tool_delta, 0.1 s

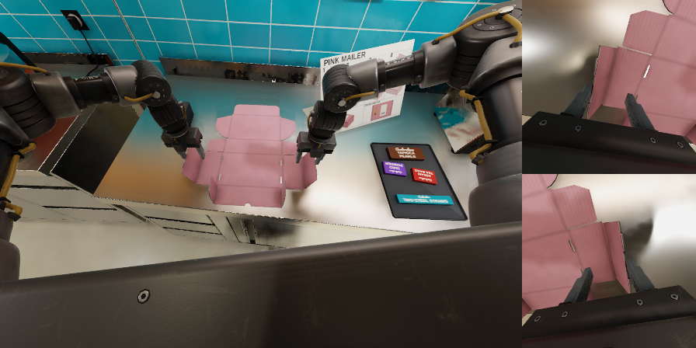R 167 566 388, -4 100 1, 100 4 -5, 61. L -247 566 410, 5 100 0, 100 -5 -5, 61. Base. Camera 650, 0 86 50, 100 0 0

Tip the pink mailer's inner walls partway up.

R504531513503500500499 L504470513497500500499 B500500500
